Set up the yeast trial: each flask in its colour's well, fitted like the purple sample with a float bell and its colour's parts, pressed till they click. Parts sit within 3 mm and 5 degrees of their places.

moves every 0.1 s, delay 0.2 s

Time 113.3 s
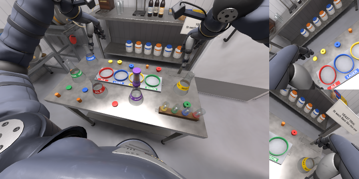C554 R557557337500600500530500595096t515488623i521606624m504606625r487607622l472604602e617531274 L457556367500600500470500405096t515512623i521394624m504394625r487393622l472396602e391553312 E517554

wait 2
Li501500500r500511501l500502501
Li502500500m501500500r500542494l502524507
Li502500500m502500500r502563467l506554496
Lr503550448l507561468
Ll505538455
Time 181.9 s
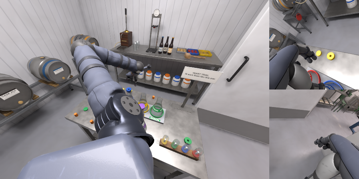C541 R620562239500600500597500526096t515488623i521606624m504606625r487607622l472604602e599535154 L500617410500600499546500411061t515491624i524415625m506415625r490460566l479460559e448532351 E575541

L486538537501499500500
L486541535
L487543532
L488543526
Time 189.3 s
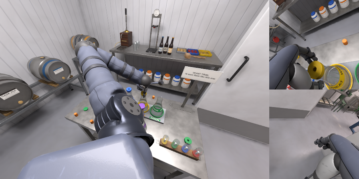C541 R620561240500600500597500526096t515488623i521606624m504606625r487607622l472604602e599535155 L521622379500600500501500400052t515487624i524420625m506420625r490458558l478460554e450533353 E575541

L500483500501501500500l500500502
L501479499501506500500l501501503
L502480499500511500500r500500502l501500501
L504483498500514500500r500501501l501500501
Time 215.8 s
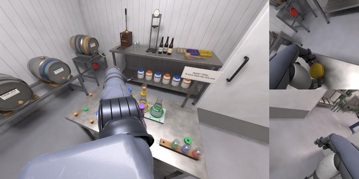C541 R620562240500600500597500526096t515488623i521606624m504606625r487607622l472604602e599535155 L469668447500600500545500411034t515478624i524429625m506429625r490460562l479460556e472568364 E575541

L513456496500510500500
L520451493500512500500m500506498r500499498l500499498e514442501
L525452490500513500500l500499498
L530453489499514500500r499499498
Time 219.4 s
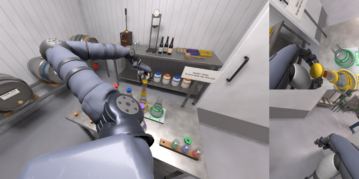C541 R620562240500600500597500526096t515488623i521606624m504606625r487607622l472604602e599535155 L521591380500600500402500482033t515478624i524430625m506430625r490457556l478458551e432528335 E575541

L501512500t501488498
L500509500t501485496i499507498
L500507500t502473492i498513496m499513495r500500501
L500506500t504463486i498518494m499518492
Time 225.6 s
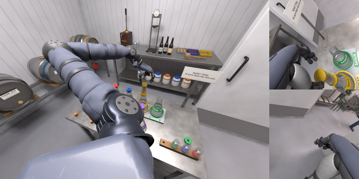C541 R622570226500600500597500526096t515488623i521606624m504606625r487607622l472604602e595542140 L524590377500600500401500490053t515487624i524419626m506419625r490460566l479461559e433530337 E575541

R507526462 L526510453500518500500
R506523466 L527514454500518500500
R504518475 L528518456499518500500
R503512484 L529521458499518500500
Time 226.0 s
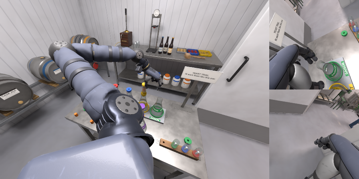C541 R625580210500600500597500526096t515488623i521606624m504606625r487607622l472604602e585550124 L531591362500600501401500513053t515487624i524419626m506419625r490460566l479461559e436531340 E575541

R502506493 L530523460499518500500
R501502498 L531525461500519499500
L531526462500519499500
L531526463500518500500
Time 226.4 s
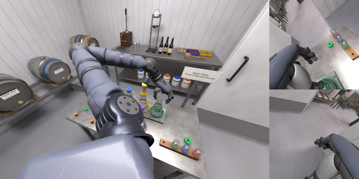C541 R626587201500600500597500526096t515488623i521606624m504606625r487607622l472604602e579553117 L543599343500600500408499538053t515487624i524419626m506419625r490460566l479461559e447536352 E575541

L532526464500517500500
L533526465500517500500
L533526465500517500500
L534526465500517499500
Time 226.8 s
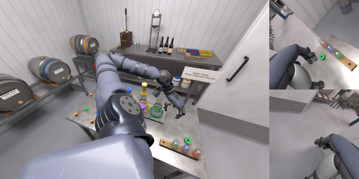C541 R626587200500600500597500526096t515488623i521606624m504606625r487607622l472604602e579553117 L558612324500600500424500565053t515487624i524419626m506419625r490460566l479461559e467549363 E575541

L535525465500517499500
L535523464500516500500
L535522464500515500500
L536522465500515499500e555530484
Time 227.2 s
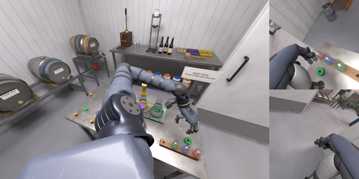C541 R626587200500600500597500526096t515488623i521606624m504606625r487607622l472604602e579553117 L573623309500600500442500582053t515487624i524419626m506419625r490460566l479461559e491567366 E575541

L534521467500515499500e552524481
L531519470500515499500e547520479
L522515478500511500500
L513511486500507500500
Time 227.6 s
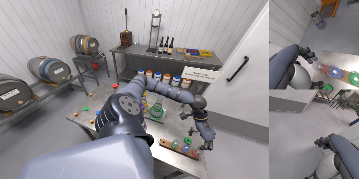C541 R626587200500600500597500526096t515488623i521606624m504606625r487607622l472604602e579553117 L588633295500600500462500593053t515487624i524419626m506419625r490460566l479461559e515581360 E575541

L505506494500504499500
L501502499
hold
hold
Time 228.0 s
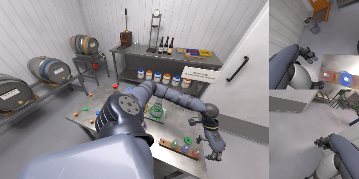C541 R626587200500600500597500526096t515488623i521606624m504606625r487607622l472604602e579553117 L594638288500600500474500597053t515487624i524419626m506419625r490460566l479461559e525585354 E575541

L500509500
L500518500t500499500
L499523501t500494500i499502500m500502500r500500499
L500523501t500496500i500503500m500503500r499500500
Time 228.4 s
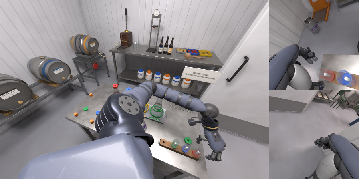C541 R626587200500600500597500526096t515488623i521606624m504606625r487607622l472604602e579553117 L594639288500600500474500597053t515487624i524419626m506419625r490460566l479461559e525586354 E575541

L500519500t500489500i500512500m500511500
L500513500t500489500i500512500m500512500r500500501
L499507500t500489500i500513500m500512500
Lt500498500i500507500m500502500
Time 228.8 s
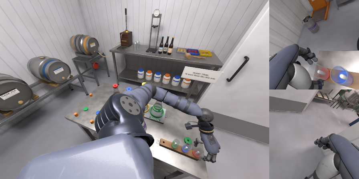C541 R626587200500600500597500526096t515488623i521606624m504606625r487607622l472604602e579553117 L594648288500600500474500597043t515481624i524424626m506423625r490460566l479461559e524590352 E575541

Lt500497499i500502499m500501499r500500499
L500501501500500501500t501491497i499502498m500502498r500500498l500500498
Lt502487497i499504498m500504498r500500497l501500497
Lr500500497
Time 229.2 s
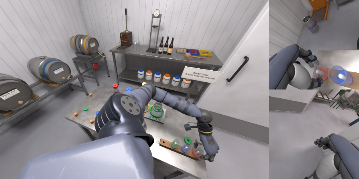C541 R626587200500600500597500526096t515488623i521606624m504606625r487607622l472604602e579553117 L594650288501600500474500597031t514478625i524432626m506430626r490460566l479461559e524590352 E575541

L500499500i499507499m500506499r500500497l501499497
L500491500r500500497
L500481500r500500497l500500498
L500472500r500500497l500500498
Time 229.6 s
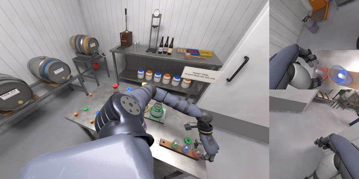C541 R626587200500600500597500526096t515488623i521606624m504606625r487607622l472604602e579553117 L594650288500600500474500597030t515476624i524431625m506430625r490460563l479460556e524590352 E575541

L499467500
L498458503r500499497l500499498
L495451506e497477511
L490448511499500500500
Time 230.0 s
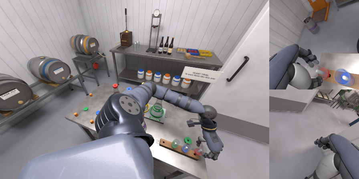C541 R626587200500600500597500526096t515488623i521606624m504606625r487607622l472604602e579553117 L594639288500600500474500597030t515476624i524432626m507430625r490460559l479460553e524586354 E575541

L486449516r500499499l500499499
L481453522
L477456526
L473461530r499499499
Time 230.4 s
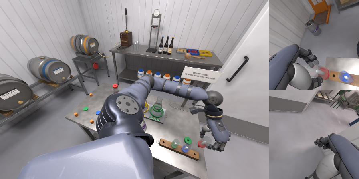C541 R626587200500600500597500526096t515488623i521606624m504606625r487607622l472604602e579553117 L590618293500600500474500597030t515476624i524432626m507430625r490459557l478459552e521577359 E575541

L470465532
L468470534
L467473536
L465477538500499501500
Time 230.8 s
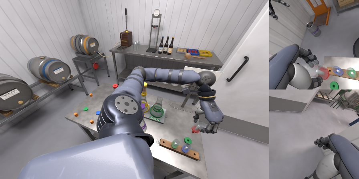C541 R626587200500600500597500526096t515488623i521606624m504606625r487607622l472604602e579553117 L579601305500600500474501597030t515476624i524432626m507430625r490458556l478458551e508568365 E575541

L463480538
L462483538500497501500
L462484538500495500500
L461486538500493500500
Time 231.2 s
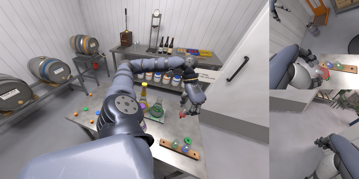C541 R626587200500600500597500526096t515488623i521606624m504606625r487607622l472604602e579553117 L565591321500600500473501596030t515476624i524432626m507430625r490458556l478458551e488559367 E575541

L460488538500492501500e450475485
L459490537500491501500e452479481
L459491537500490501500e456483479
L458493537501490501500e460483477
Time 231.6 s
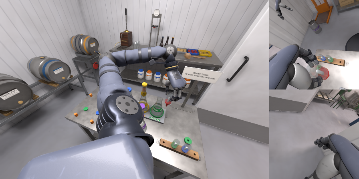C541 R626587200500600500597500526096t515488623i521606624m504606625r487607622l472604602e579553117 L548585337500600499464501593030t515476624i524432626m507430625r490458556l478458551e466548363 E575541

L457494537501489500500
L457497536500488500500
L456498535500488501500t500489498r500499500
L456500534500487501500
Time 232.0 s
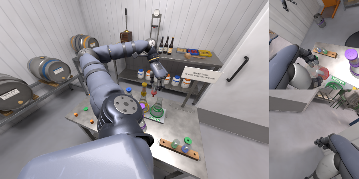C541 R626587200500600500597500526096t515488623i521606624m504606625r487607622l472604602e579553117 L530581353501600500450500587030t515476624i524432626m507430625r490458556l478458551e447541353 E575541

L456501534500486501500
L455502534500486501500
L455503533501486501500
L455505533501486501500
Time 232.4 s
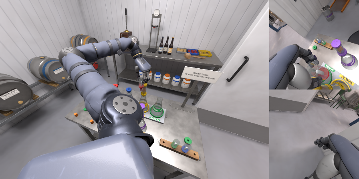C541 R626587200500600500597500526096t515488623i521606624m504606625r487607622l472604602e579553117 L512581368500600499434501576030t515476624i524432626m507431625r490457556l478458551e436537343 E575541

L454506532500486500500
L454507532500486500500
L454508531500486501500
L455510531501485501500
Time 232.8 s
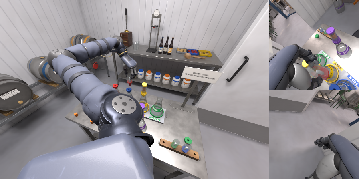C541 R626587200500600500597500526096t515488623i521606624m504606625r487607622l472604602e579553117 L492583383501600499420501560030t515476624i524432626m507431625r490457556l478458551e430537337 E575541

L455511530501485501500
L457511528500485501500
L462510524500485501500e502502503
L475508516501487500500
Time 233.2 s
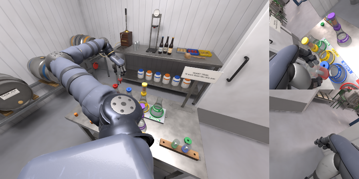C541 R626587200500600500597500526096t515488623i521606624m504606625r487607622l472604602e579553117 L473587396500600500409501541030t515476624i524432626m507431625r490457556l478458551e429540336 E575541

L487505509501491500500
L495502503
L499500501500499501500
L501500500
